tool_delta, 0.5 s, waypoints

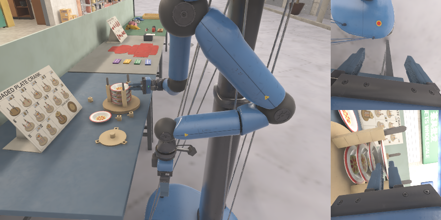R -205 557 1246, -98 -1 -19, 1 -100 0, 17. L 8 618 563, 0 100 0, -6 0 -100, 94. Base. Camera 681, 1 50 87, 100 -1 0

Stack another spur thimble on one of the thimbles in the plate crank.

R500506475502500499501 B500500500
